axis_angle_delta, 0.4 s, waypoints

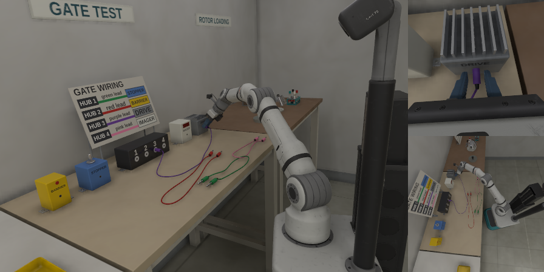R 561 -627 52, 64 -20 -75, -29 -96 0, 31. Base. Camera 144 885 463, 26 -92 -29, -96 -25 -8

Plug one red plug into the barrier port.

position: -2.1 0.8 2.1; rotation: 0.11 0.11 -0.99 0.5
